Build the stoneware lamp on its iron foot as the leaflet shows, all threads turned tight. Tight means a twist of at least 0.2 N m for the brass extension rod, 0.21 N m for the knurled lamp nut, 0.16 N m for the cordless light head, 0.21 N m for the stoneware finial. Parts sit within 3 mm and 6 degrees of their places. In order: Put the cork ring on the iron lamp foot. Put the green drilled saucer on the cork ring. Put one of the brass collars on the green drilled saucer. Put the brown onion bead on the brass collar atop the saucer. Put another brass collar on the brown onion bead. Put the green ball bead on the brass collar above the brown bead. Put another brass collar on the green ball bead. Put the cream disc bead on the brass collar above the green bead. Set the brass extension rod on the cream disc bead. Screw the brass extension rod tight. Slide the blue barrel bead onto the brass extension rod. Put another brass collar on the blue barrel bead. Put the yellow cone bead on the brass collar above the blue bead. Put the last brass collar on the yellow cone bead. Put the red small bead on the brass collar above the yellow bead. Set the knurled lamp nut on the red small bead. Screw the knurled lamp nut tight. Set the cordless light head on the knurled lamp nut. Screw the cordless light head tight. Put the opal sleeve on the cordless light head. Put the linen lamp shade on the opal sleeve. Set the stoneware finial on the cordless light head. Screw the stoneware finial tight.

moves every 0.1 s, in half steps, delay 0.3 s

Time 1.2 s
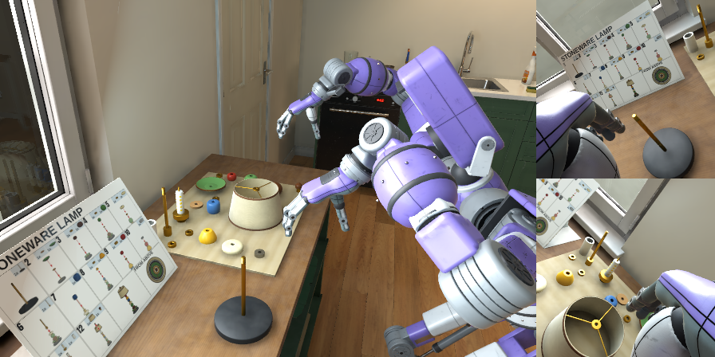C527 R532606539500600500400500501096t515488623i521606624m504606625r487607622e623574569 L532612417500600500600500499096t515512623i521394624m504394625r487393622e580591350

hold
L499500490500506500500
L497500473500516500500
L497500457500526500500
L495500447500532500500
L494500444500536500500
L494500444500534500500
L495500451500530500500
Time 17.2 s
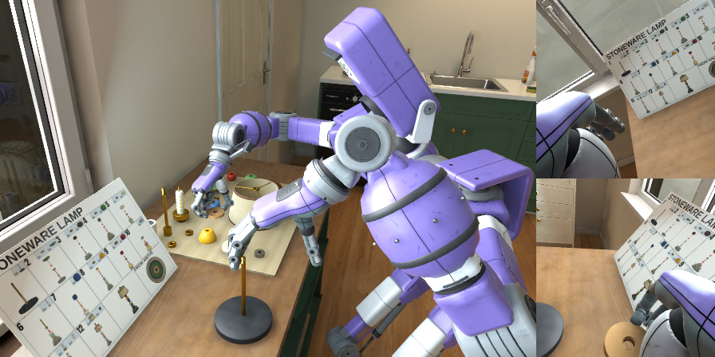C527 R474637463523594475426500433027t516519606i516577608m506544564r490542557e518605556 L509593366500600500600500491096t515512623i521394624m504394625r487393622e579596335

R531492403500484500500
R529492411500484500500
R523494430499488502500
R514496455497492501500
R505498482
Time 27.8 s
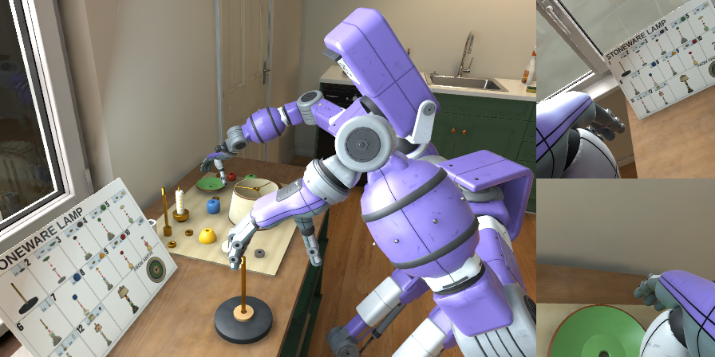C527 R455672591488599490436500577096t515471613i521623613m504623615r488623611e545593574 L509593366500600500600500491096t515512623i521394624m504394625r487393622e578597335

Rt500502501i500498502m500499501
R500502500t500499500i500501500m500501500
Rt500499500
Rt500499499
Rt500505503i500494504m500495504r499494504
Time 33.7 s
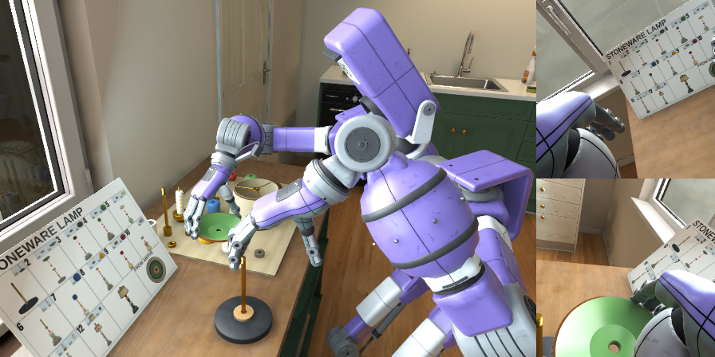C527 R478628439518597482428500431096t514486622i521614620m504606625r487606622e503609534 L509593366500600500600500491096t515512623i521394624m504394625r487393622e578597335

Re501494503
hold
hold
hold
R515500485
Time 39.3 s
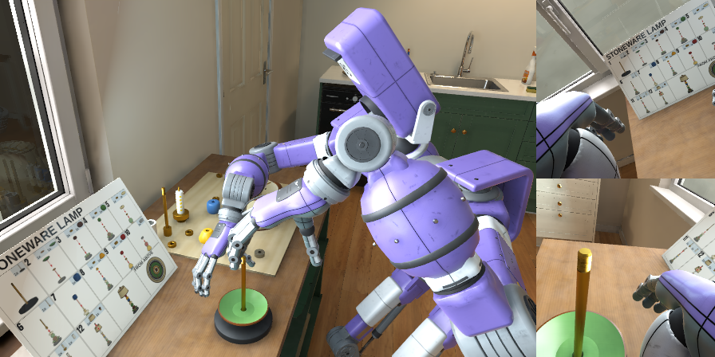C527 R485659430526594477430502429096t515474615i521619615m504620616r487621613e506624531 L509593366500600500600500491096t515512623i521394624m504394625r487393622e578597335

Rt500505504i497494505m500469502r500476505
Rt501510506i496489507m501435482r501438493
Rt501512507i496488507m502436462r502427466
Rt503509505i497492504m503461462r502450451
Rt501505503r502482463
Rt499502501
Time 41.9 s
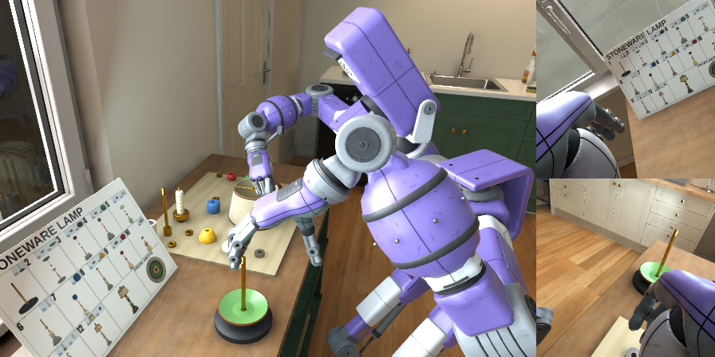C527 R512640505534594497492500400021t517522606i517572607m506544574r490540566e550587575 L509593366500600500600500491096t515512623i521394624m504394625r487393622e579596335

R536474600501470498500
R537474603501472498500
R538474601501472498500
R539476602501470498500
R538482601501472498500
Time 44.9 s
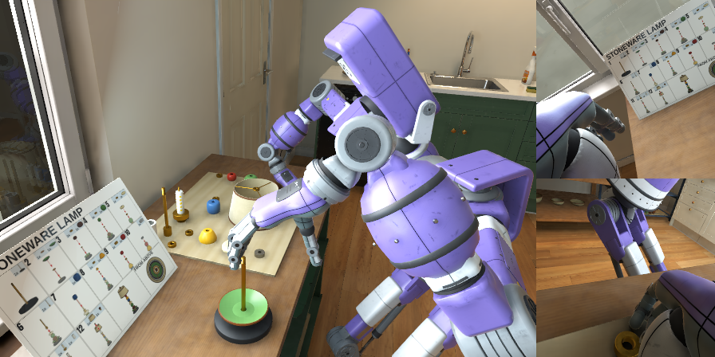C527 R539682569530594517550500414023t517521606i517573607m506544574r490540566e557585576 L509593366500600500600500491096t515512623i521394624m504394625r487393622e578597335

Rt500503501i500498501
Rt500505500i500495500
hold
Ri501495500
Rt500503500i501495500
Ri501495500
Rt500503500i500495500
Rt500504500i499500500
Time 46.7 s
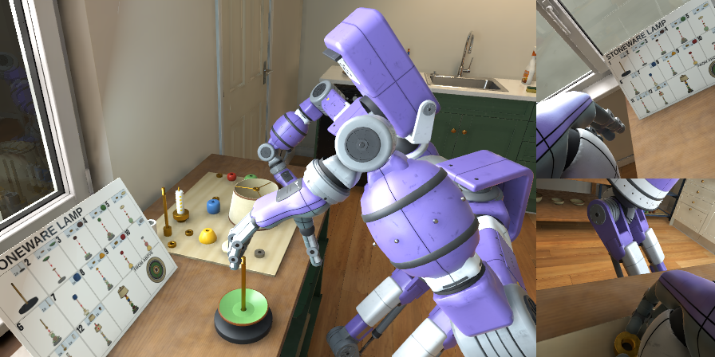C527 R539682569529594518550500414012t517527606i518564608m506544569r490540561e557585576 L509593366500600500600500491096t515512623i521394624m504394625r487393622e578597335

R496414486500502500500
R492404473e542470498
R483412452498502499500
R478424433498504499500i501496499m500500499
R472444415t501502499r500500499
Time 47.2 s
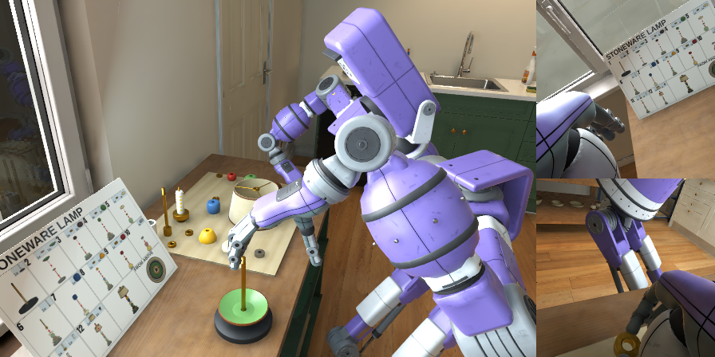C527 R538670568529594518550501413012t517527607i518564608m506544568r490541560e563579576 L509593366500600500600500491096t515512623i521394624m504394625r487393622e578597335

R469464407498506499500i501495498m500500498r500500498
R466476401498506499500t500503499r500501498
R466482401498506499500m500501498r500501498
R465484398500506500500
R465484398500506500500
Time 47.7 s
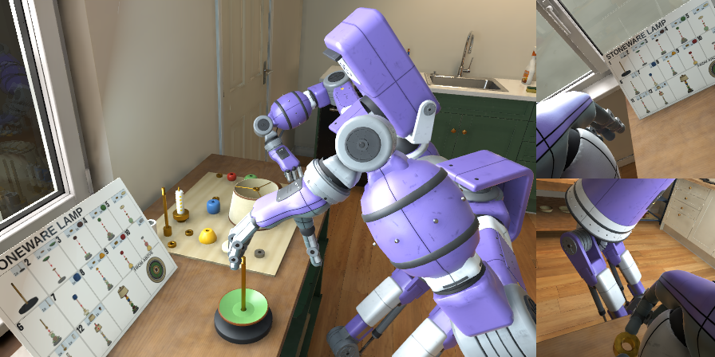C527 R532652549529594516547501412012t518527607i518564608m506544567r490541560e566576576 L509593366500600500600500491096t515512623i521394624m504394625r487393622e578597335

R466486401498506499500t500502498
R465486398t500501498i501496498
R465484398497506501500
R466484401r500500501
R465484398500506500500
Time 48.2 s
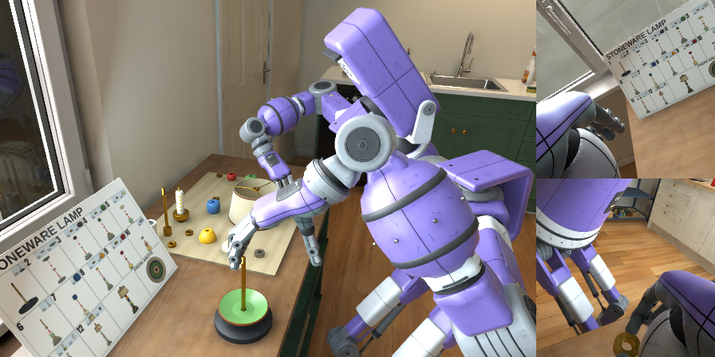C527 R523647521531594516543501410012t518528607i518564608m506545565r490542558e552586575 L509593366500600500600500491096t515512623i521394624m504394625r487393622e578597335

R466484401500506500500t499502499i500495498
R466484401497506501500r500500499e423544446
R465484398497506501500i500496498
R468484402499506502500t500501499r500499500
R467484399m500500501
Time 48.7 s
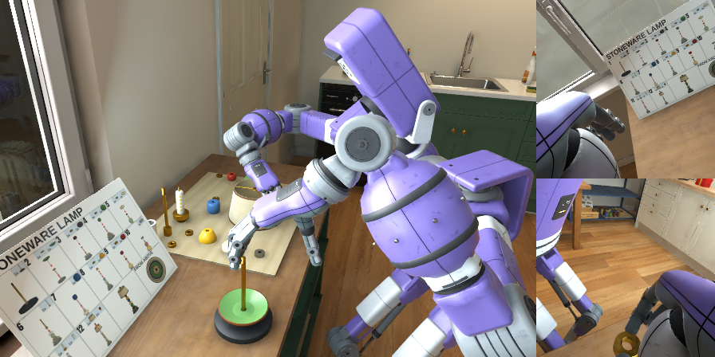C527 R513643494532594514539501408012t518527606i518564608m506545565r490542558e530602566 L509593366500600500600500491096t515512623i521394624m504394625r487393622e578597335

R466486401500504500500t500502499i501495498
R466486401500506500500m500499500r500501500
R464484400499506502500m500500499e449500414
R465484403499506502500r500501499
R466486401499506502500
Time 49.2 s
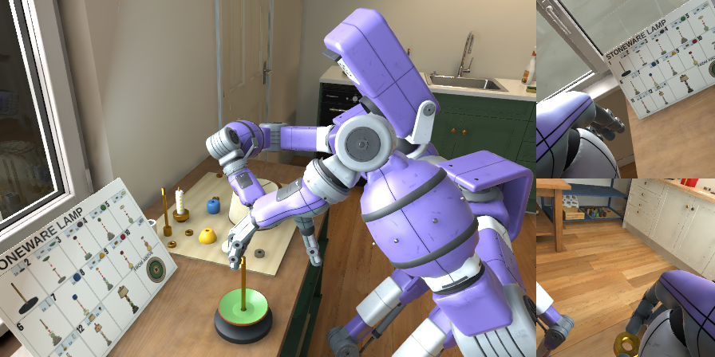C527 R504638466532594512535500406012t517527607i518564608m506545566r490541558e510611545 L509593366500600500600500491096t515512623i521394624m504394625r487393622e578597335

R466490401499506502500
R464492400499506502500
R467496404
R471498420499504502500
R478500442
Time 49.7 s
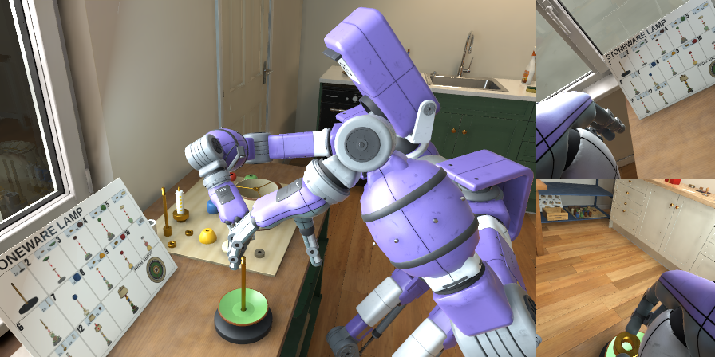C527 R495634438533594511530500405012t517528607i518564608m506545565r490543557e498611519 L509593366500600500600500491096t515512623i521394624m504394625r487393622e579597335

R487500470e498492471
Re499492497
R497500501
Rt499500499i500497498m500500501r500499501
R504502500m500499502r500499502
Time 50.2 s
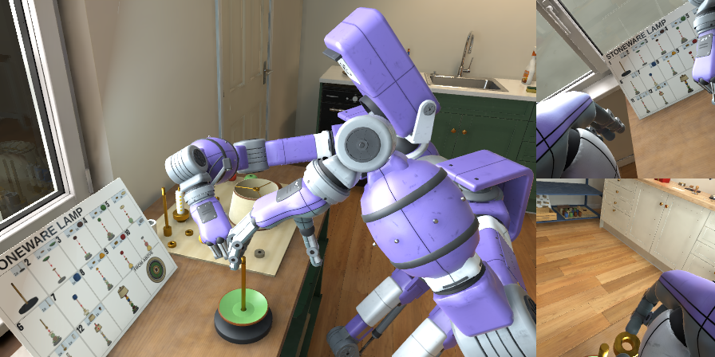C527 R489633419533594510527501404012t517528607i518564608m506545565r490543557e495608499 L509593366500600500600500491096t515512623i521394624m504394625r487393622e579597335

R519504506498502499500i501496498
R533506511497500498500r500500502
R526512507
R512516502498500499500
R502518501
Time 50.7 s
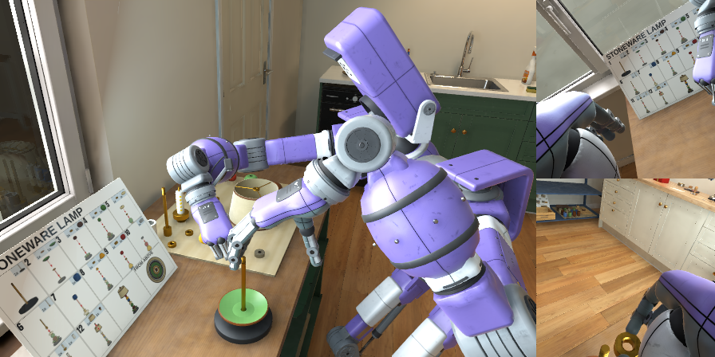C527 R490633419533594509527500404012t517527606i518564607m506544567r490542559e495608501 L509593366500600500600500491096t515512623i521394624m504394625r487393622e579597335

R500520500
R500522500502500497500
R500526500502500492500
R500540500502500492500
R500558500502500492500
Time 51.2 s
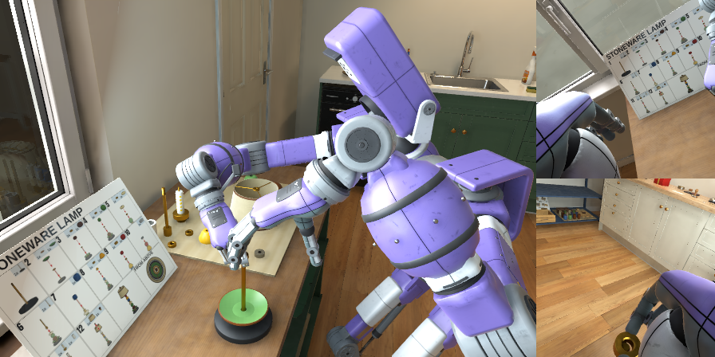C527 R494638420534594508527498404012t517527606i518563607m506544567r490542560e496612504 L509593366500600500600500491096t515512623i521394624m504394625r487393622e579597335

R498572499e507528499
R500578500
R499580502
R500582500
R498570499
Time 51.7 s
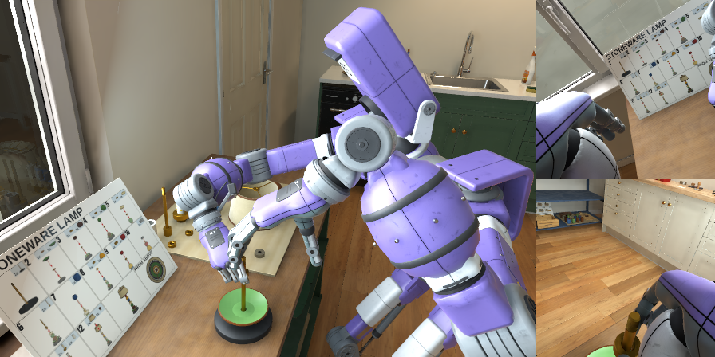C527 R494651420540591510527498404012t517527606i518563607m506544567r490542560e497618503 L509593366500600500600500491096t515512623i521394624m504394625r487393622e578597335

R500558500
R500542500
R500526500
R500514500
Rt501501499i500497499m500500501
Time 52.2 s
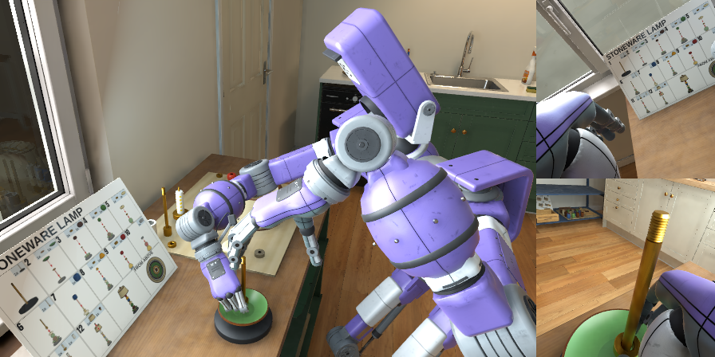C527 R494671420540591509527498404012t517527606i518563607m506544567r490542560e501628502 L509593366500600500600500491096t515512623i521394624m504394625r487393622e578597335

hold
hold
hold
hold
Ri500499500
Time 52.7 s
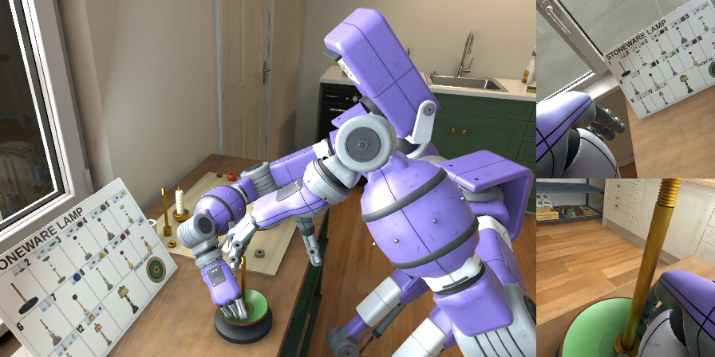C527 R494675420539591509527499404012t518527606i518563608m506544568r490542560e501629502 L509593366500600500600500491096t515512623i521394624m504394625r487393622e578597335

Rt500499500i500501500
hold
Rt500497500i500502499
Rt500497500
Rt499495500i499503500
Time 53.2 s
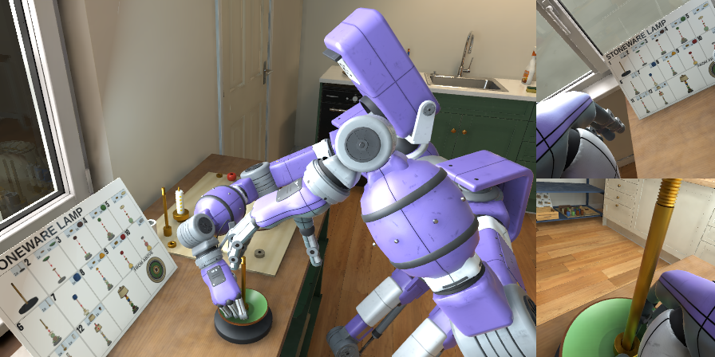C527 R494674420539591509527499404013t518527606i518564608m506544568r490542560e501629502 L509593366500600500600500491096t515512623i521394624m504394625r487393622e578597335

hold
Rt499495500i500502500
Rt499496501
R497500501t498496501
R488480500t497496501i499503500m500500506r500498506
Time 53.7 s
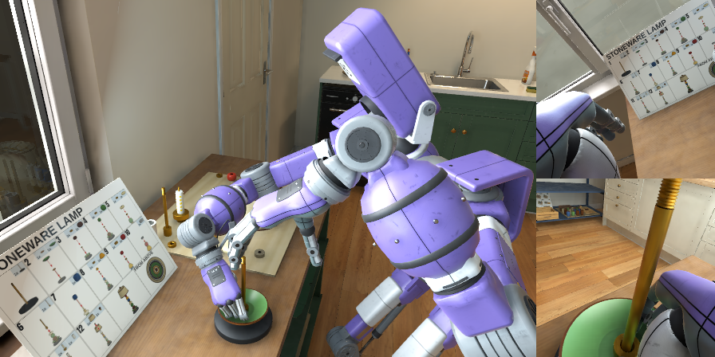C527 R494674420539591510527499404017t518523606i517568607m506544568r490542560e501629502 L509593366500600500600500491096t515512623i521394624m504394625r487393622e578597335

R477454496t498499500i499502500
R462432490t499502500i500499500m500500504r500499503e481456476
R451422484t501504499i501496499m500500497r500501498
R463408489t501502500i500501500m500500501r500500501
R486398497t501502500
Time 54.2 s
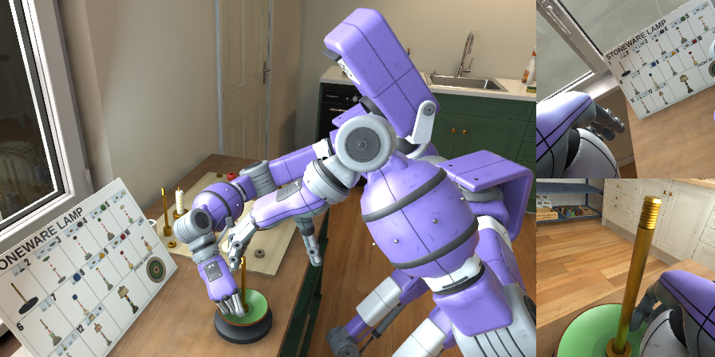C527 R491669420539592510526499404023t516519607i517570607m506543572r490540565e500626501 L509593366500600500600500491096t515512623i521394624m504394625r487393622e578597335

R500396509
R503400520e488452521
R509414546501504503500
R515436572502506505500
R518464590499506506500
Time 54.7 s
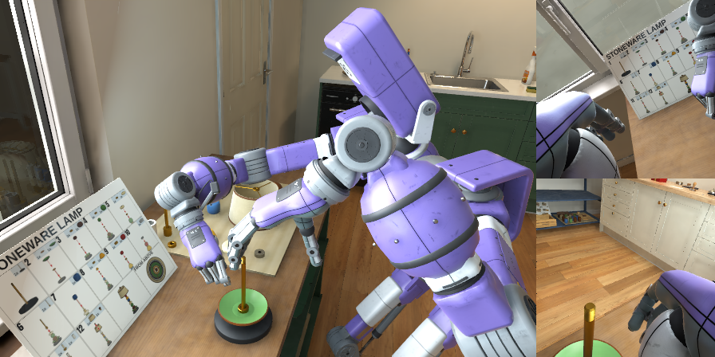C527 R485644418539592509527498404019t517523606i517571607m506543574r490540566e496613496 L509593366500600500600500491096t515512623i521394624m504394625r487393622e578597335

R521484601499508506500
R521496606501508507500
R520500605502508505500e538496608
R521502606502508505500e546490606
R521502606501508507500e555490602
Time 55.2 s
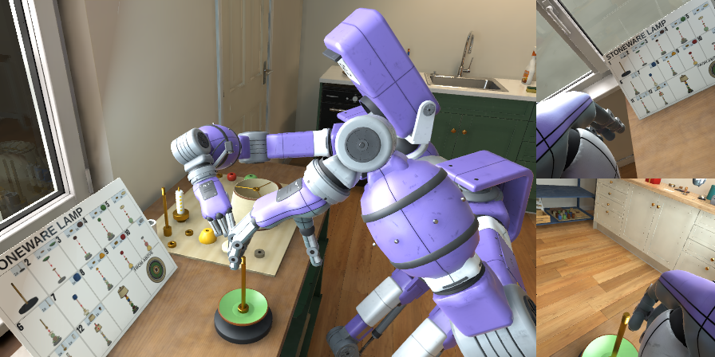C527 R488629438534594507521499402019t517524606i517571607m506544574r490540566e497608519 L509593366500600500600500491096t515512623i521394624m504394625r487393622e578597335

R520500605499506506500e563488597
R521500606499508506500e570482592
R521500603502508505500e578474587
R520500605502506505500
R521500606501508507500
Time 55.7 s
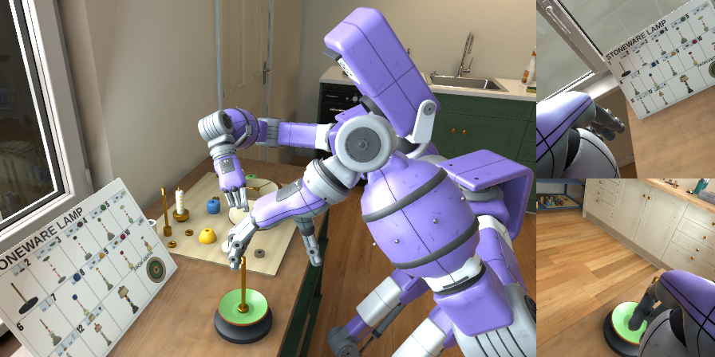C527 R493629467527596504513501401019t517524606i517571607m506544574r490540566e511606548 L509593366500600500600500491096t515512623i521394624m504394625r487393622e579597335

R522500604501508507500
R521498603501508507500
R520498605501508507500
R521500606502508505500
R521500606502508505500
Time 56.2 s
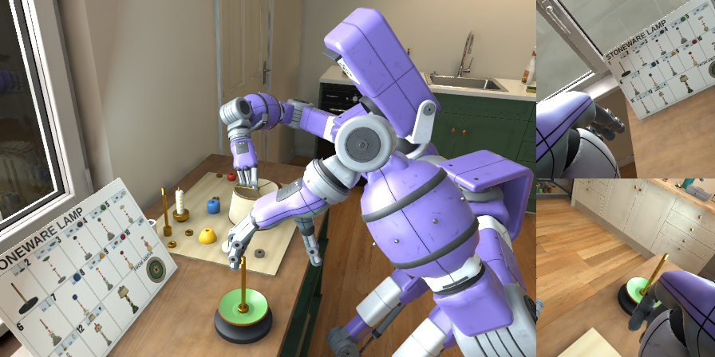C527 R499629496521598502505501400019t517524606i517571607m506544574r490540566e535596569 L509593366500600500600500491096t515512623i521394624m504394625r487393622e579597335

R521500606501508507500e585466511
R521498603501506507500
R520498607501508507500
R521500603501508507500
R521500603502508508500
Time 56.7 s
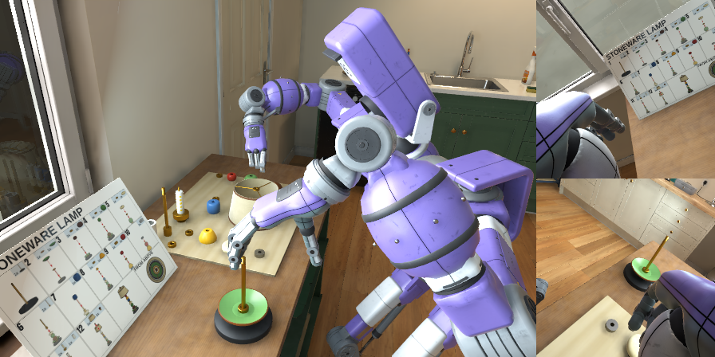C527 R504629524514599500497501400019t517524606i517571607m506544574r490540566e562582577 L509593366500600500600500491096t515512623i521394624m504394625r487393622e579597335

R521500606502508505500
R521502603502508505500
R519508602502508508500
R517524592502508505500
R517544585502506505500
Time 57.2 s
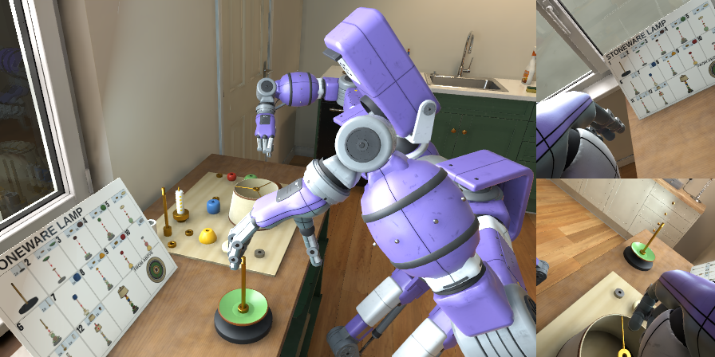C527 R510628553506600499490500401019t517524606i517571607m506544574r490540566e578578576 L509593366500600500600500491096t515512623i521394624m504394625r487393622e579597335

R511564559503504504500
R506578538
R503584520502502501500
R501584507
R500576500
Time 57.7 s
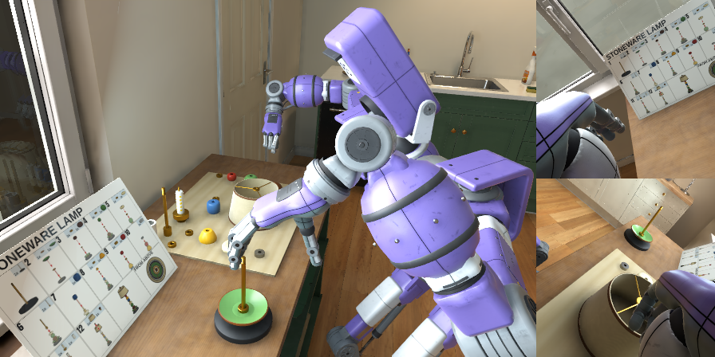C527 R514637577500600499483499401019t517524606i517571607m506544574r490540566e581581577 L509593366500600500600500491096t515512623i521394624m504394625r487393622e579597335

R500564500
R500536500
R500512500
hold
hold
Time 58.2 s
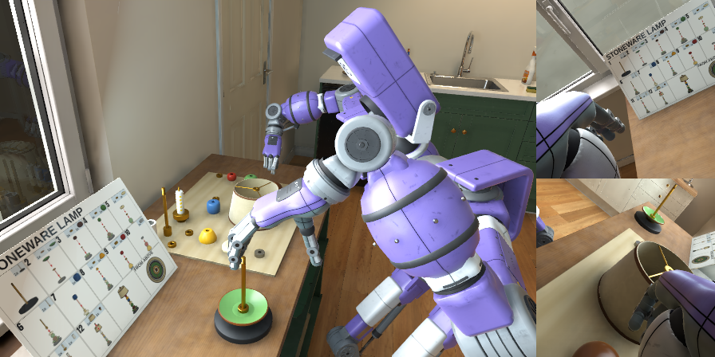C527 R514659579500600499483499402019t517524606i517571607m506544574r490540566e577587578 L509593366500600500600500491096t515512623i521394624m504394625r487393622e579597335

hold
Rt500498503i499502505
Rt501492511i498511513
Rt501479517i498524516
Rt497471514i499526511
Rt500475506i501520503
